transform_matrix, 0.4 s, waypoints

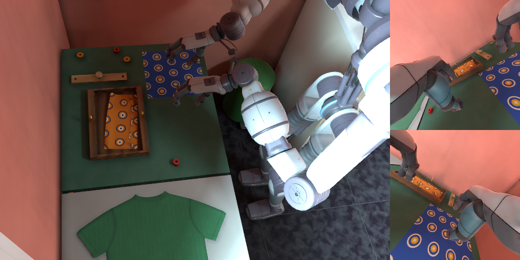R 484 -320 107, 38 0 -92, 92 -1 38, 65, tips 21 15 153, 30 100 154, 6 101 155. L 487 -121 110, 37 0 -93, -93 -1 -37, 65, tips 21 -15 153, 30 -100 155, 6 -101 154. Base. Camera 724 698 1349, -17 -48 -86, -98 16 11
right matrix: 0.004 0.924 0.381 0.484 1.000 -0.007 0.004 -0.320 0.006 0.381 -0.924 0.107; gripper: 0.065; thumb: 0.021 0.015 0.153; index: 0.030 0.100 0.154; middle: 0.006 0.101 0.155
left matrix: 0.008 -0.929 0.369 0.487 -1.000 -0.010 -0.002 -0.121 0.006 -0.369 -0.929 0.110; gripper: 0.065; thumb: 0.021 -0.015 0.153; index: 0.030 -0.100 0.155; middle: 0.006 -0.101 0.154
base: 0.000 0.000 0.000

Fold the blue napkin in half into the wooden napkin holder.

right matrix: 0.000 0.755 0.655 0.359 1.000 -0.003 0.003 -0.408 0.004 0.655 -0.755 0.076; thumb: 0.022 0.016 0.153; middle: 0.006 0.100 0.155
left matrix: 0.007 -0.766 0.643 0.361 -1.000 -0.008 0.001 -0.216 0.004 -0.643 -0.766 0.083; gripper: 0.064; thumb: 0.021 -0.016 0.153; index: 0.030 -0.101 0.155; middle: 0.006 -0.100 0.154
